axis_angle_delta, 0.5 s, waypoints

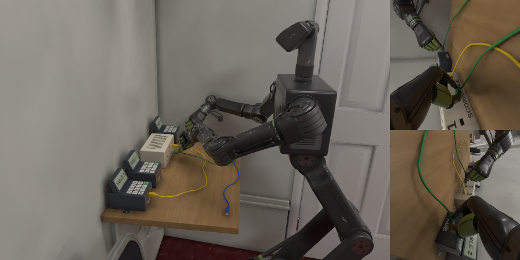R 514 -486 54, 70 -2 -71, 4 100 0, 4, tips 17 33 124, 17 58 126, 7 45 62, -10 43 56, -22 41 51. L 522 -247 50, 70 -2 -72, 3 100 0, 4, tips 15 -33 124, 16 -58 126, 7 -45 62, -10 -42 56, -22 -42 51. Base. Camera 297 1283 757, 9 -93 -36, -99 -10 1

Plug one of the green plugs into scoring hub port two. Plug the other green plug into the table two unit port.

right position: 0.8 0.3 0.0; rotation: 0.03 0.03 1.00 2.0; gripper: 0.0; thumb: 0.0 1.5 -0.5; index: 0.1 -1.5 -0.6; middle: 0.0 0.0 0.0; ring: 0.0 -0.1 0.0; little: 0.0 0.0 0.0
left position: 0.4 -0.4 0.2; gripper: 0.0; thumb: 0.3 -1.6 -0.5; index: 0.3 1.7 -0.6; middle: 0.0 0.0 0.0; ring: -0.1 -0.1 -0.1; little: 0.1 0.1 0.1
base: 0.0 0.0 0.0
